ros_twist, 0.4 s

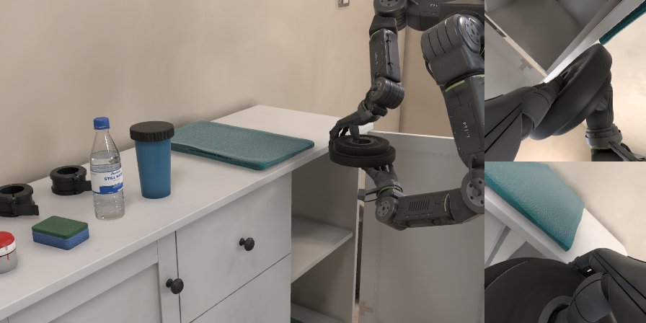R 400 35 864, 8 -1 -100, 99 -8 8, 58, tips 10 11 106, 19 82 106, 3 82 106, -10 82 102, -24 79 90. L 289 67 894, 25 -36 90, -56 70 44, 25, tips 46 -87 62, 22 -121 81, 3 -129 86, -15 -121 82, -34 -103 72. Camera -358 1491 1384, 58 -75 -32, -80 -60 -2

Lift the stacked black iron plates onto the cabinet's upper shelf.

right_twist: {linear: {x: 0.000, y: 0.001, z: -0.067}, angular: {x: 0.00, y: 0.00, z: 0.00}}
right_gripper: {position: 0.044}
right_thumb: {thumb_x: 0.000, thumb_y: 0.000, thumb_z: 0.000}
right_index: {index_x: 0.000, index_y: 0.000, index_z: 0.000}
right_middle: {middle_x: 0.000, middle_y: 0.000, middle_z: 0.000}
right_ring: {ring_x: 0.000, ring_y: 0.000, ring_z: 0.000}
right_little: {little_x: 0.000, little_y: 0.000, little_z: 0.000}
left_twist: {linear: {x: 0.000, y: -0.001, z: -0.069}, angular: {x: 0.00, y: 0.00, z: 0.00}}
left_gripper: {position: 0.022}
left_thumb: {thumb_x: -0.005, thumb_y: -0.002, thumb_z: 0.001}
left_index: {index_x: 0.000, index_y: 0.000, index_z: 0.000}
left_middle: {middle_x: 0.000, middle_y: 0.000, middle_z: 0.000}
left_ring: {ring_x: 0.000, ring_y: 0.000, ring_z: 0.000}
left_little: {little_x: 0.000, little_y: 0.000, little_z: 0.000}
